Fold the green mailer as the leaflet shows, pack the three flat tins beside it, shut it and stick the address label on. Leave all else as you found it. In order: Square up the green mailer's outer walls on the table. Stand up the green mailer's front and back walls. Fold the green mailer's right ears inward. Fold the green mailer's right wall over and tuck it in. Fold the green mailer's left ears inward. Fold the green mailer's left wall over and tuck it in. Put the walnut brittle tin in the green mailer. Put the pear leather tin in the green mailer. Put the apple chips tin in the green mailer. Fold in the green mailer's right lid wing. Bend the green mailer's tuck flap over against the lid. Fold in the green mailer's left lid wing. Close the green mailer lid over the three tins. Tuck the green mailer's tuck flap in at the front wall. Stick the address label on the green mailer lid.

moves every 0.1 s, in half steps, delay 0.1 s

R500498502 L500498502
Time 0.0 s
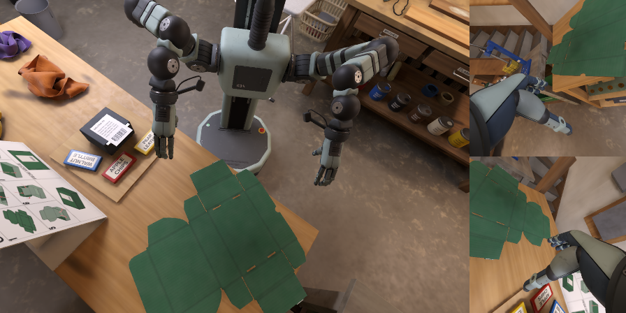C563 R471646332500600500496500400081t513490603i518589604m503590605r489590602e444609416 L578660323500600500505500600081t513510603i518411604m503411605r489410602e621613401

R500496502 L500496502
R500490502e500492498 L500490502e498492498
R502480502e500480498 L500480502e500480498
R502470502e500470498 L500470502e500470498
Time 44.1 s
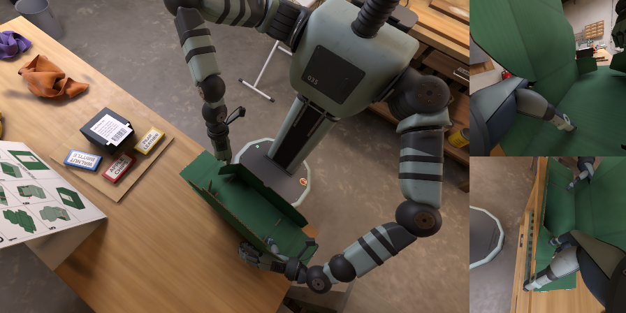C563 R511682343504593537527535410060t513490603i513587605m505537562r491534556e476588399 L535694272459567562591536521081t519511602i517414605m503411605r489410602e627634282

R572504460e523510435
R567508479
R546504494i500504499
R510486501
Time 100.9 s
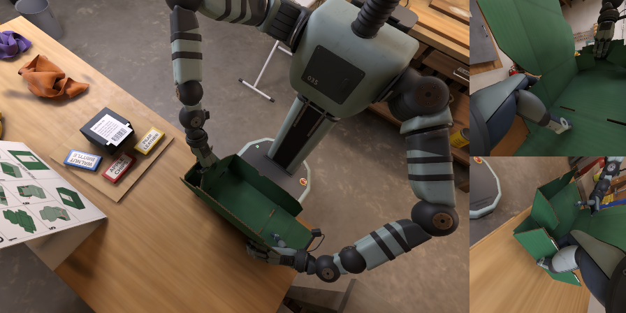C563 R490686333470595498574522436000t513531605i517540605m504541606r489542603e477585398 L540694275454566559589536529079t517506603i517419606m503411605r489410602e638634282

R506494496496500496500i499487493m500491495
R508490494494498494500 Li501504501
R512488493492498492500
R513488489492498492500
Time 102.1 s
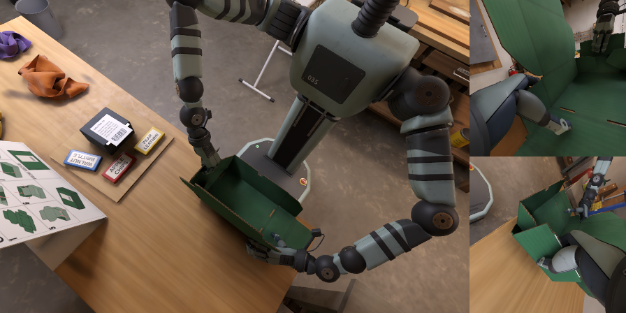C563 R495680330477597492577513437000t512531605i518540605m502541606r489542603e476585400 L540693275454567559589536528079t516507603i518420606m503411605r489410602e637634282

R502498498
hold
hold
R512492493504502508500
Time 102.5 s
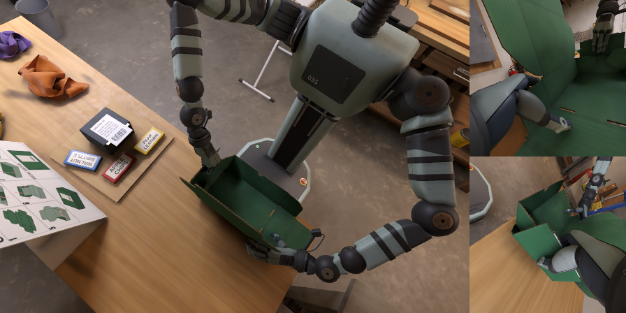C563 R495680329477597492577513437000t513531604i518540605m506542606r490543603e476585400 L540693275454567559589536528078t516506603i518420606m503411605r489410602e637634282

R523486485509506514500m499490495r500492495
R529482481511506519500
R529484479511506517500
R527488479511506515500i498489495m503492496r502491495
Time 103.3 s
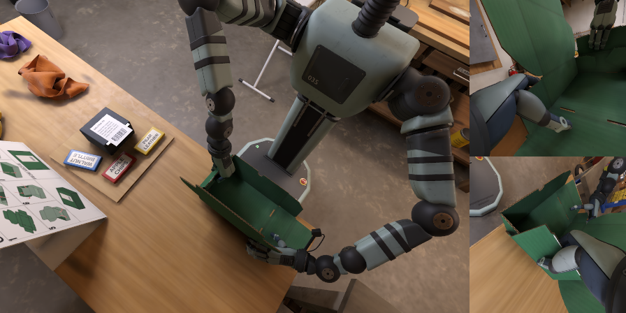C563 R504676323458590508568537437000t512531604i517540605m504542606r489544603e488576381 L540693275454567559589536528078t516506604i518420606m503411605r489410602e637634282

R506498496500502500500
R483500511493498490500 Li500501500
R467504524483496481500 Lt489499499i500500499
R458508532481496477500 Li500498499
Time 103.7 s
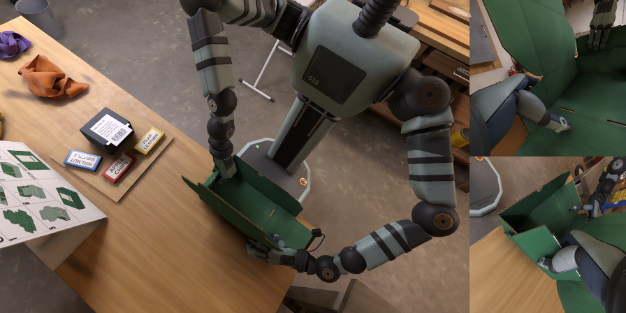C563 R502676324463593503571530437000t512531604i517541605m503542606r489543603e484577386 L540693275454567559589536528078t516506604i517420606m503411605r489410602e637634282

R460512530481496477500 Li501497499
R465514526483494479500e461542568
R469514522485496481500e469542559 Li501500500
R481510515491498488500 Lt490499499i501501500
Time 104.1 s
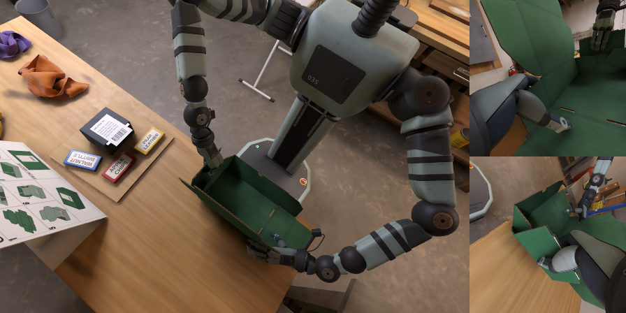C563 R496679329476597491577513437000t513531604i517541605m503542606r489543603e477583398 L540693275454567559589536528080t516506603i517417605m503411605r489410602e637634282

Li501502500
Li501502501
R500498500 Li500502501
Rt505529485i499489495m501491495r502493496 Li500503501
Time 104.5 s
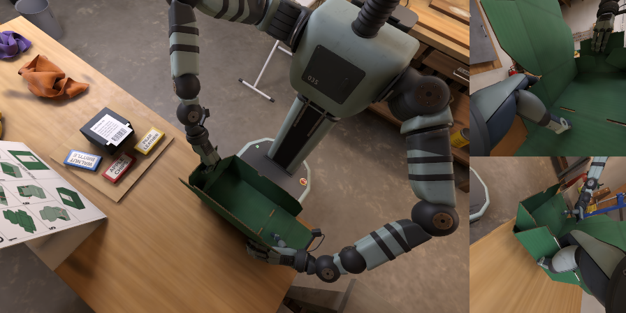C563 R494680330480597489578508438000t513531604i517541605m503542606r489542602e475586403 L540694275454567559589536528080t516506603i518417606m503411605r489410602e637634282

Rt502514495i500495498m501496498r501497498 Li500505501
Rt500499500i499500500m501500500r499500500
Ri499501500m501501500r500501500
Rm500501500r500501500
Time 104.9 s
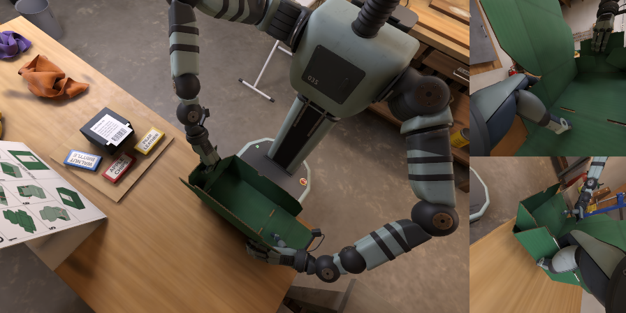C563 R494679330480597489578508437001t513529605i517542605m503542606r488543602e475586403 L540693275454567559589536528079t516506603i517419606m503411605r489410602e637634282

Rt500501500i500501500m500501500r500502500
Rt500500499i500504501m500502500r500503500 Li501503501
Rt500497499i500510500m500506499r500507500
Rt500493499i500517499m500512500r501508499 Li501504501
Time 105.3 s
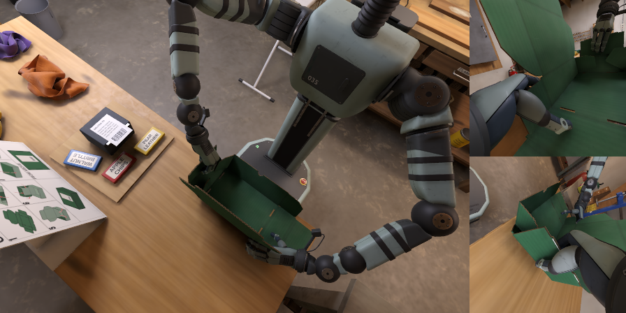C563 R494679330480597489577508437003t513527605i517541605m503544606r489545602e475586403 L540693275454567559589537528079t516507603i517419606m503411605r489410602e637634282

Rt500490499i500518499m501513499r501508499
Rt500489500m501513500r501509500 Li500503500
Rt500490500i500510500m501511499r500511501
Rt500490501i500509501m500511500r500512501
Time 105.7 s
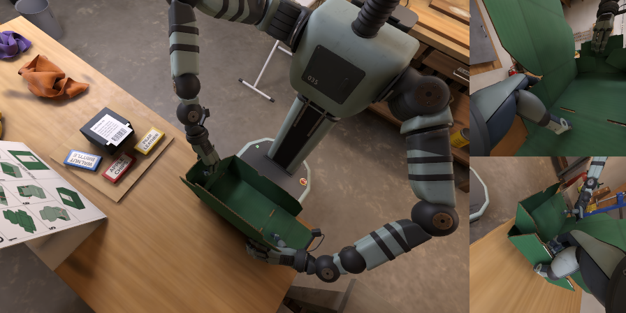C563 R494679330480597489577508437029t513517604i517560605m503558605r490555602e475586403 L540693275454567559589536528079t516507603i518420606m503411605r489410602e637634282

Rt500489501i500510501m500511500r500512500
Rt500488500i500511500m500512500r500513500
Rt500488500i500511500m500512500r500514500 Li500502501
Rt500488500i500511500m500512500r500514500
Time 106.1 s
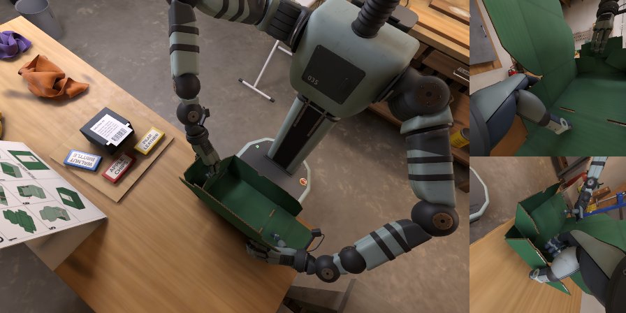C563 R494679330480597489577508437055t512505605i517572605m503572605r490570602e475586403 L540693275454567559589536528079t516506603i517420606m503411605r489410602e637634282

Rt500488499i500510500m500511500r500512500 Li500503501
Rt500491498i500511499m500511500r500510500
Ri500508499m500509500r500508500
Ri500505499r500506499
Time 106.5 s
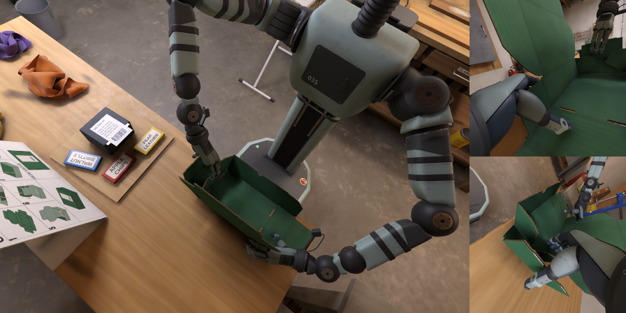C563 R494679330480597489577508437081t512491604i517586605m503586606r490585603e475586403 L540693275454567559589536528079t516507603i517420606m503411605r489410602e637634282

Li500502500
hold
hold
Li501501500
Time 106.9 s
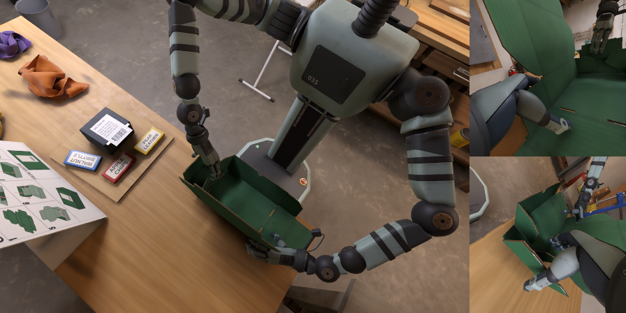C563 R494679330480597489577508437081t512490603i518589604m503590606r490590602e475586403 L540693275454567559589536528079t516506603i517420606m503411605r489410602e637634282

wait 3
Li501502501
R500486502
R496468504498500496500 Li500503501
R494452506496500494500
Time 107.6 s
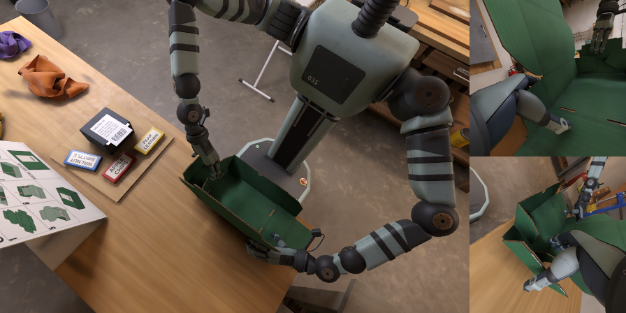C563 R494679330480597489577508437081t512490603i518589604m503590606r490590602e475585403 L540694275454567559589536528079t516506603i518419606m503411605r489410602e637634282

R496444506496500494500
R494442510494504492500
R487444517493510486500 Li501502500
R479466529489520477500
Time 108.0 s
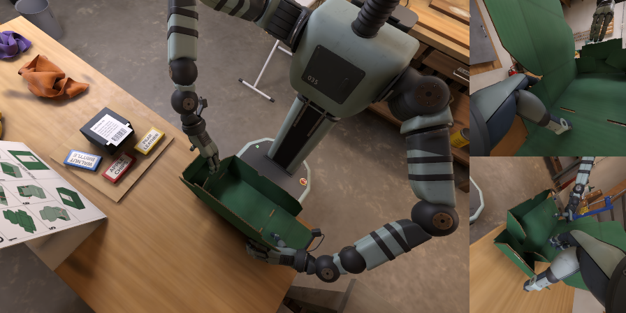C563 R493666331486598485576501436081t512490603i518589604m503590606r490590602e476581414 L540693275454567559589536528079t516507603i517420606m503411605r489410602e637634282

R470496539486530469500 Lt489498499i501501500
R466516544486534465500
R466522546484536463500
R468522546486536465500
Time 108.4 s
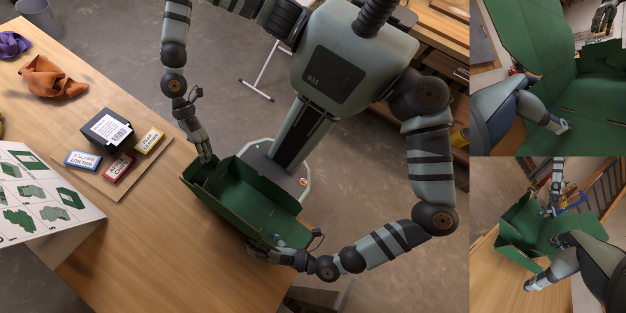C563 R488665338501598478562482424081t512490603i518589604m503590606r490590602e474588427 L540694275454567559589536528079t516506603i517420606m503411605r489410602e637634282

R470522547488538465500 Lt489498500
R474520541496540468500
R480520537506542470500
R490516532517540475500 Li500502501
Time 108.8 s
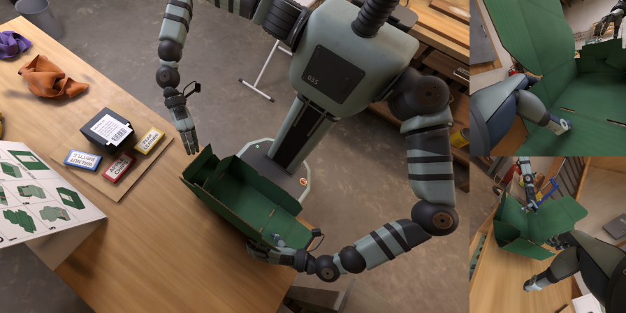C563 R482669347518593467531463412081t512490603i518589604m503590606r490590602e476600444 L540693275454567559589536528079t516507603i517420606m503411605r489410602e637634282

R497514528525538477500
R501520522529538477500
R507530516533536478500
R516542509531530480500 Li501502500
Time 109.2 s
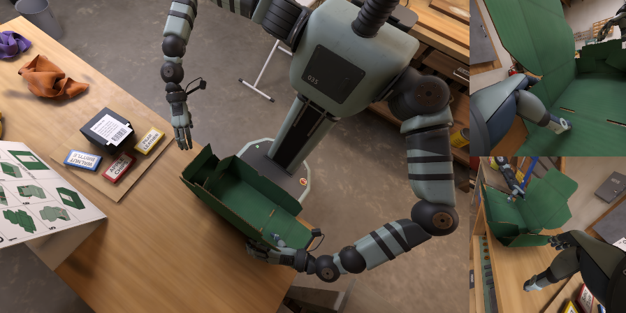C563 R481674353528593478495478403081t512490603i518589604m503590606r490590602e478602449 L540693275454567559589536528079t516506603i517419606m503411605r489410602e637634282

R520552501527524483500e482492457
R516542499519514489500e486500465 Li501501500
Re493498482 Li501502500
Li500502501
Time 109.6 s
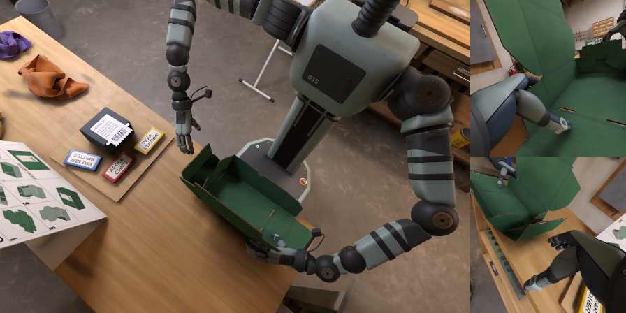C563 R484683354536593489479497402081t512490603i518589604m503590606r490590602e475601443 L540693275454567559589536528079t516506603i517420606m503411605r489410602e637634282

hold
hold
R502500500 Lt488498499i501501500
Li501500499
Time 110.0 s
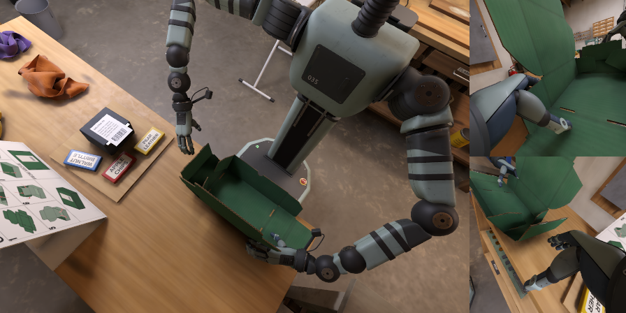C563 R484683354536593489479497402081t512490603i518589604m503590606r490590602e475601443 L540693275454567559589536528079t516507603i517419606m503411605r489410602e637634282

Li501499499
hold
hold
Li501501500
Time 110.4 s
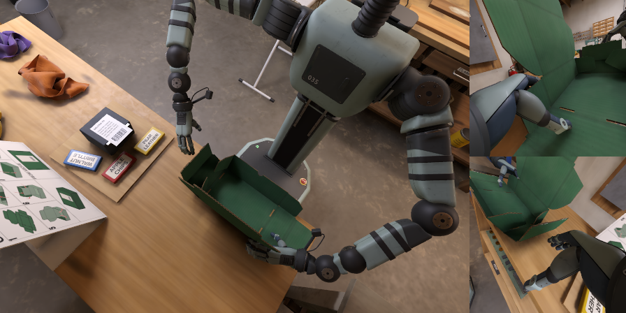C563 R484683354536593489479497402081t512490603i518589604m503590606r490590602e475601443 L540693275454567559589536528079t516506603i517418605m503411605r489410602e637634282

hold
Li501502501
Li500503501
hold
R500498500 Li500504501
R496498498 L498512504i501504501 B499501499
R490500494 L496512502498498502500i501504501 B496504497
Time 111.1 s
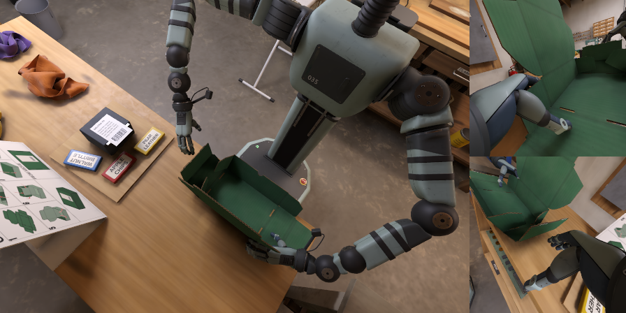C563 R484682354536593489479497402081t512490603i518589604m503590606r490590602e475601443 L540693275454567559589536528079t516507603i517419606m503411605r489410602e637634282

R487500489500498500500 L492512500 B494506494
R487498487 L492512498498498504500 B492508493
R485498485500496500500 L492512498498498504500 B492508492
R485500487 L492512498 B492508493
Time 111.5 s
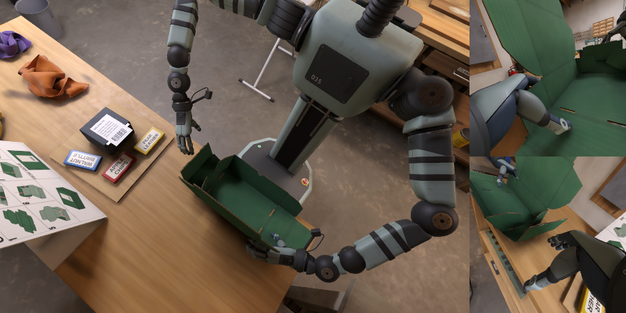C563 R484683354536593489479497402081t512490603i518589604m503590606r490590602e478600442 L540693275454567559589536528079t516507603i518420606m503411605r489410602e637634282

R489498489 L494512500498498502500 B494506495
R492498496 L496512502
hold
hold
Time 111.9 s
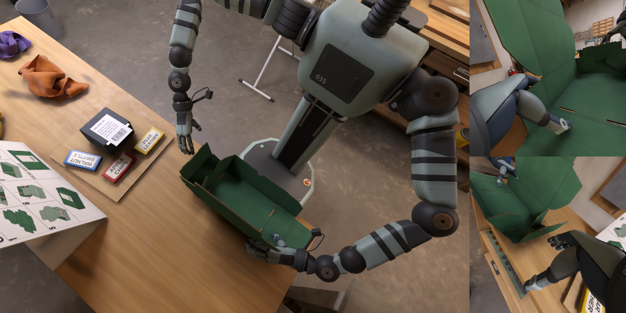C563 R484682354536593489479497402081t512490603i518589604m503590606r490590602e481599441 L540693275454567559589536528079t515506603i518420606m503411605r489410602e638635282

hold
R502500500
Li500503500
hold
hold
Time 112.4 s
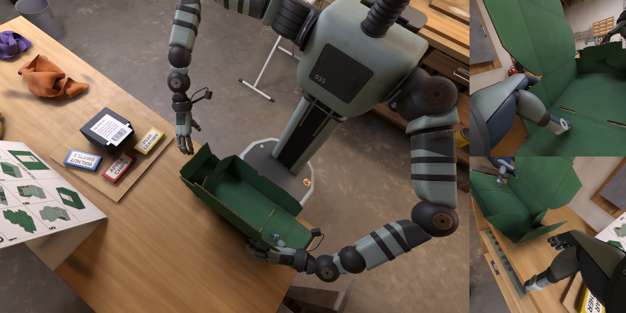C563 R484683354536593489479497402081t512490603i518589604m503590606r490590602e481599441 L540693275454567559589536528079t515507603i518420606m503411605r489410602e638635282

L500500500500500500500
Li500502501
R514502499498502500500
R538504498492504502500 Li500502501
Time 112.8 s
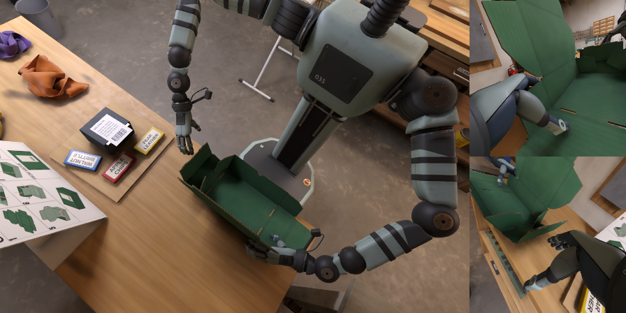C563 R484683354536593489479497402081t512490603i518589604m503590606r490590602e481600441 L539693275455567559589535528078t512506603i517421606m503411605r489410602e638634281

R556504493484506503500
R559498487478508505500
R559490483474510507500 L504504502t494499500i501502500
R555484479470510508500 Li501501500
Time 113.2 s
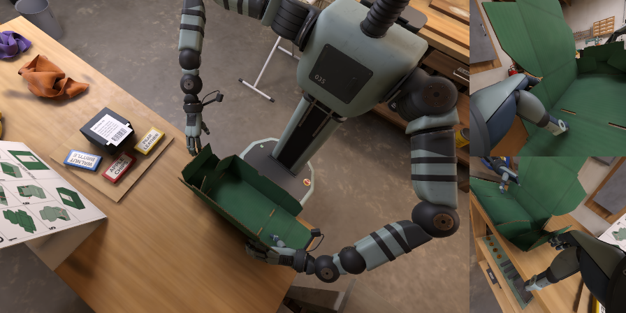C563 R494683351533591476474484405081t512490603i517589604m503590606r490590602e482604445 L539693275455567559589535528077t511506603i517421607m503411605r489410602e638634281

R553484479468512508500 Lt495500500i501500500
R551490479470514508500 Li501499500
R551496479470514508500i501501500 Lt496500499i501499500
R549498478470516508500
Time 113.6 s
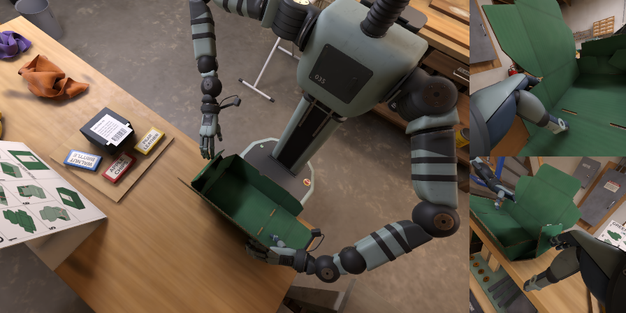C563 R503680347525586456467465412081t512490603i517589604m503590606r490590602e482608445 L540693275455567559589535528077t511505603i517421606m503411605r489410602e638634281

R547500478472518507500 Lt496500499i501499500
R545504476474518507500 Lt496500500
R541506476478518509500 Lt497500500
R537508474480518509500i501500500e521598439
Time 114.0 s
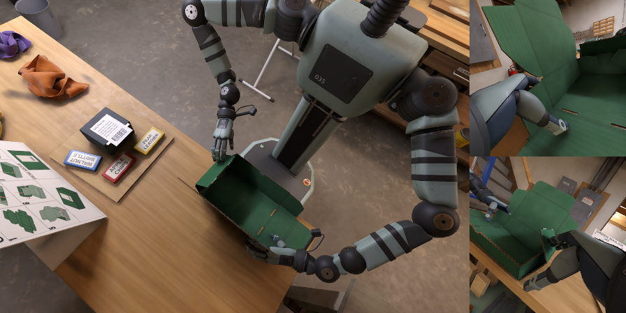C563 R512680341514577437460447426081t512490603i517589604m503590606r490590602e481621433 L540693275455567559589535528078t512505603i517419606m503411605r489410602e638634281

R529506481486516505500e524580461
R514502491492508504500 Li501500500
Lt497500500
hold
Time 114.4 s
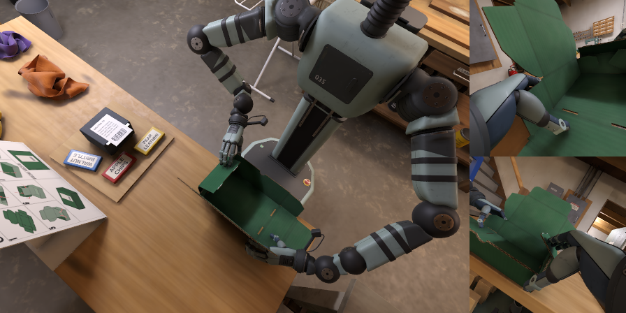C563 R517681337504571429455438436081t512490603i518589604m503590606r490590602e484637425 L540693275455567559589535528078t512505603i518419606m503411605r489410602e638634281

R502500502500500500500
Ri501502499 Lt498500499
hold
Li500501500
hold
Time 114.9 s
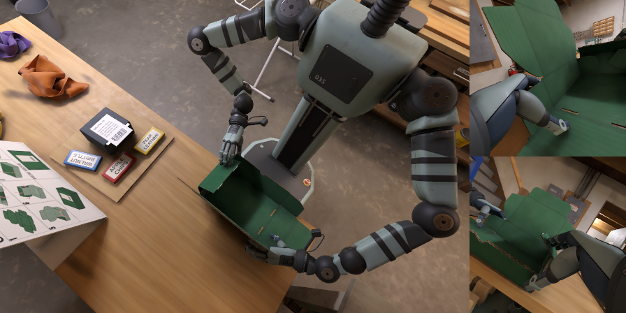C563 R517681337503570429455438436081t512490603i518588605m503590606r490590602e485637425 L540693275455567559589535528079t513506602i518418606m503411605r489410602e638634281

Lt498500500i499501500
Ri500503499
hold
hold
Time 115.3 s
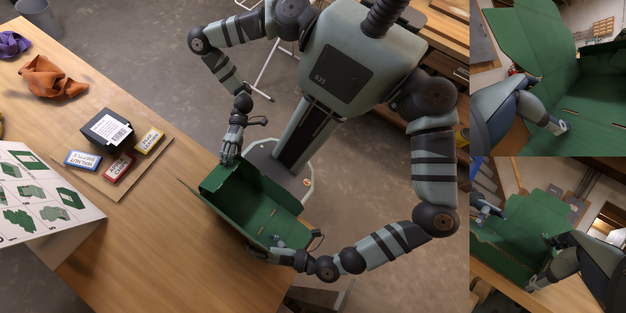C563 R517681337503570429455438436081t512490603i518590604m503590606r490590602e485637425 L540693275455567559589536528079t513506602i517418606m503411605r489410602e638634282

R504498502t500502501r500498500
R512498505494502504500t500509502i500499501m500496500r500495500e512522505 L500506504t498500500i501501500
R520498507488504507500t500512502m500492500r500492500e524544507 L502508504i501502500
R516498505490504507500t500514501m500489500r500490500e522538507 L502508504
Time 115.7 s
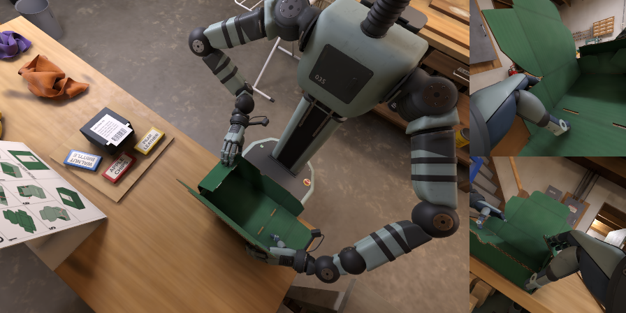C563 R519681338502568427455435438081t512494604i518591604m503588605r490587602e485639425 L540693275455567559589536528079t514506602i517419606m503411605r489410602e638634282

R504498496494502506500t500511500m500502500r500489500e512520505 Li500502501
R496498492496500504500t501504501i500492503m500500501r500499500 Li500502501
R496500492498498504500m500501500e500500506 Li500503501
R496498492500496504500t501503500i500488502m500495500r500500501e499498510
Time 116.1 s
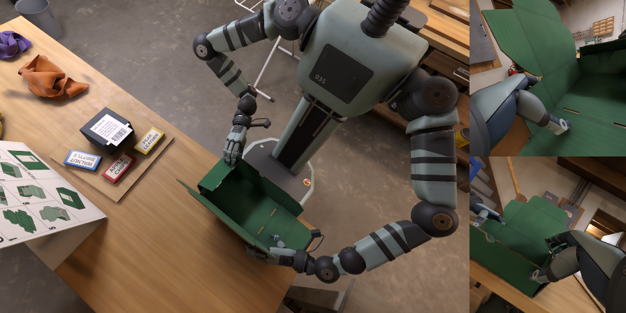C563 R519681337498565424458430442070t513503605i518585606m503585606r490580602e489644427 L540693275455567559589536528079t515506603i517419606m503411605r489410602e637634282

R496500494t500505500i500493501r500497500e499498510 Lt495500500
R496498492500498502500t499506500i500497500e500498506
R496500492500498504500t499505500e500498504
R496500496498496504500m500499500e498498502 Lt494499500
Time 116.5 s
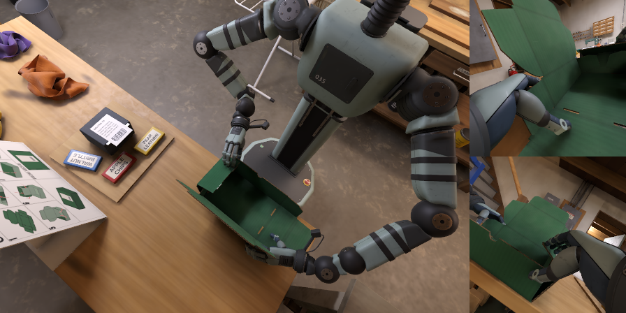C563 R518681335498565424461429441062t512506605i518579606m503581606r490577602e489644428 L540693275455567559589536528078t515506603i517420606m503411605r489410602e637634282

R498500498496496504500e498498502
R500500498496496506500t501503500i500499500m500499500
R500500498496496506500m500499500r500499500 Lt493500499
R498502496502496502500t501503500i500498500
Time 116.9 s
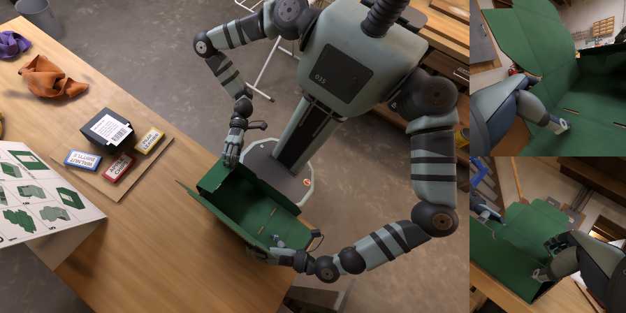C563 R518681335498563422464427442060t512507605i518579606m503581606r490576602e489644429 L540693275455567559589536528078t515506603i517420606m503411605r489410602e637635282

R494500494510496497500m500499500
Rt500503500m500499500r500499500 Lt492499500
Rt499504500i500499500m500498500r500499500 Li501502500
hold
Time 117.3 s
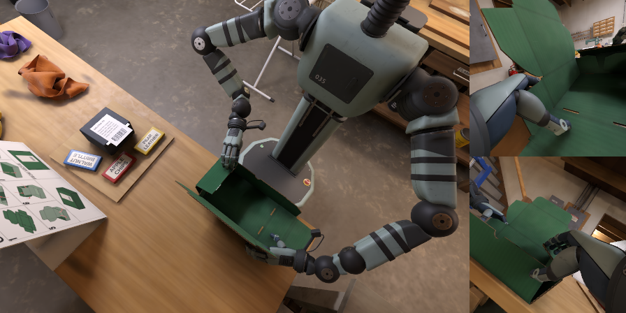C563 R517681334501566425465430438058t513508605i518578606m503580606r490575602e487641429 L540693275454567559589536528078t515506603i517420606m503411605r489410602e637635282

Rr500499500
Ri500498500m500499500r500499500
Rt501504500
Rr500499500 Lt491500499
Rm500499500
Rr500499500
Li500502501
hold
Ri500498500
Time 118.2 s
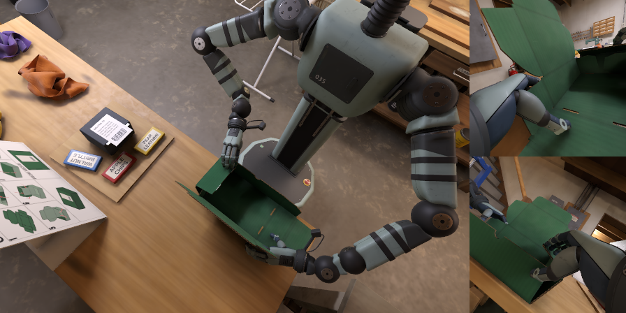C563 R517681334500566425465430438056t512509605i518577606m503577606r490573602e487641429 L540693275455567559589535528077t514506603i517421606m503411605r489410602e637635282

hold
Rt500504500r500499500
Rm500499500 Li500501500
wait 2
Li501500500
hold
Rt500505499
hold
Ri500497499m500499499r500499500
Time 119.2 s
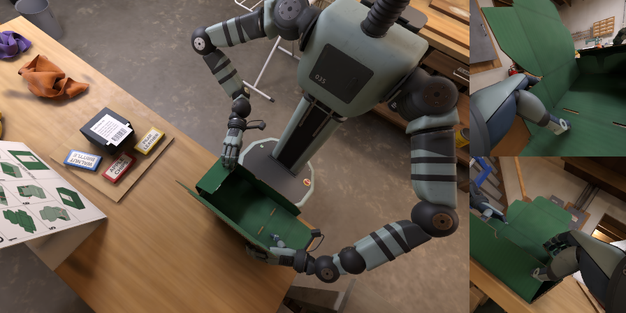C563 R517681334500566425465430438055t512509605i517576606m503577606r490573602e487641429 L540693275455567559589535528078t514506603i518420606m503411605r489410602e637635282

Rt500505500i500496500m500497500r500497500
Rt500505500i500495500
Rt500507499i500495500m500497500r500497500
Rm500497500r500498500
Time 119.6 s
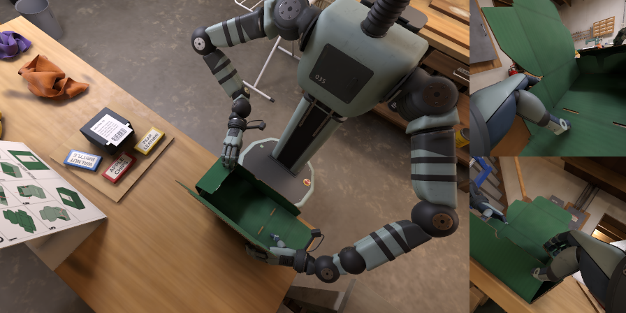C563 R517681334500566425465430438050t512511605i517574606m503574606r490570602e487641429 L540693275455567559589535528078t514506603i518420606m503411605r489410602e637635282

Rr500498500 L500508504498504502500
Rt500506500i501496500m500497500r500497500 L500508506498510502500
Ri501495500m500497500r500497500 L498510508498516500500
Rt500506500m500497500r500497500 L497510510498520500500
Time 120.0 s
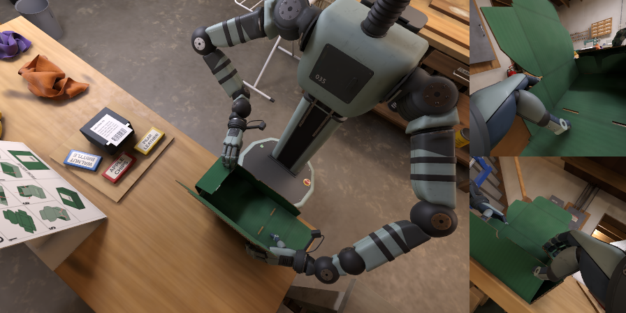C563 R517681334500566425465430438044t512515604i518571605m503572605r490567602e487641429 L540694275457567561590536525077t515505603i518420606m503411605r489410602e635634281

Rt500506499i500496500m500497500r500497500 L497508510498520502500
Ri500496499m500497499r500497500 L497508510498518502500
Rm500497499r500497500 L500508508498512502500i500501500
Ri500497500m500497500r500499500 L500508508498508502500
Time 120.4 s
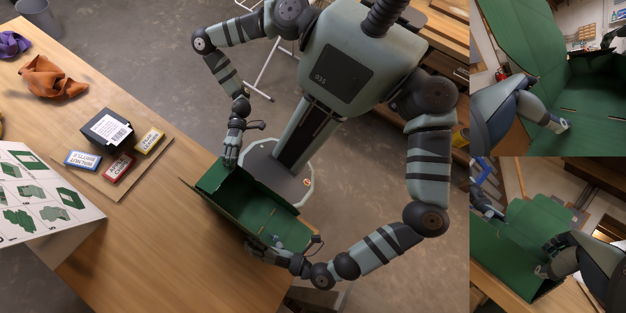C563 R517681334500566425465430438039t513517604i518567605m503569605r490565602e487641429 L539694276464567565592536514077t516505603i517420606m503411605r489410602e630634281

hold
Rt500502500 Lt489500499i502502500
Li502502501
Rm500498500 Li503503501
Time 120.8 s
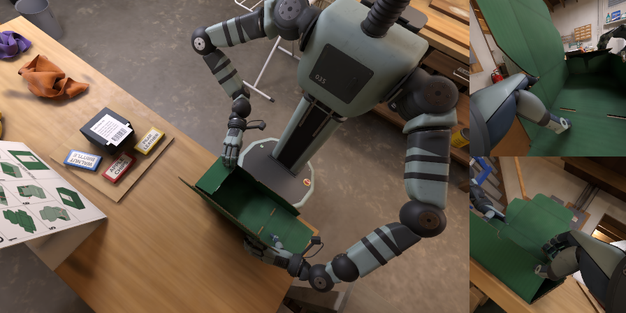C563 R517681334500566425465430438036t513518604i518565605m503567605r490564602e487641429 L539694276466567566593535512077t516505603i516419605m503411605r489410602e629634281

L500506506500504502500
Rt500501500 L500508508500508502500t488500499i503504501
Ri499499500m500499500 L499508510498514502500
L499506512498516502500i503504501
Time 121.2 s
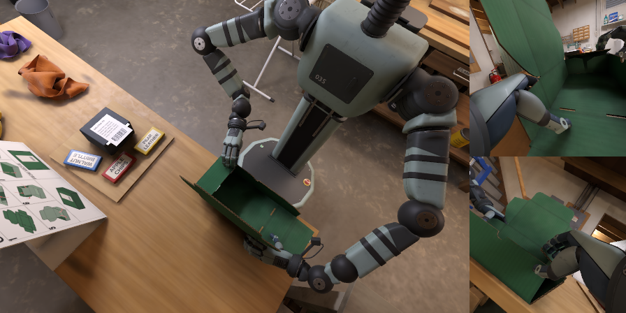C563 R517681334500566425465430438036t513517604i518565605m503567605r490564602e487641429 L539694276468566567593535510077t516504603i516419606m503411605r489410602e627634281

R500500500t500501500 L499506510498514502500
Ri500499500 L499506510498512502500
Rt499500500
Lt488501499i503503501
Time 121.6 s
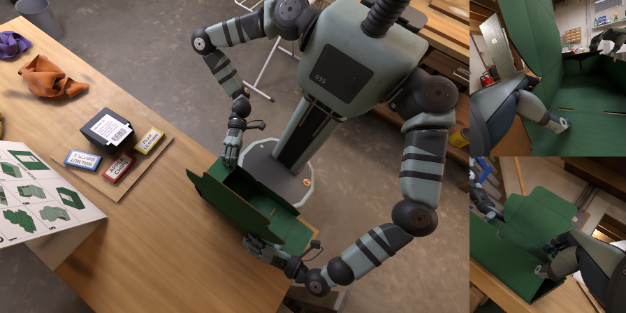C563 R517681334500566425465430438036t513517604i517564605m503566605r490564602e487641429 L539694277473567569593536503076t516504603i517420606m503411605r489410602e623634282

hold
hold
hold
hold
